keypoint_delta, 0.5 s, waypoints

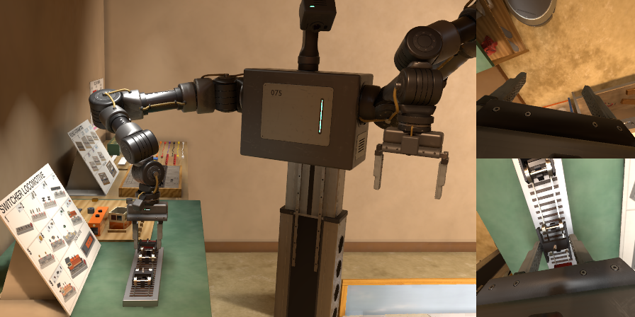R -235 540 1316, 1 100 -8, -99 1 -10, 53. L 361 256 981, 0 100 0, 89 0 -45, 110. Base. Camera 605, 1 21 98, 100 -4 0

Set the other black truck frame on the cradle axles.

R501522499486500500510499501 L500500500 B500500500
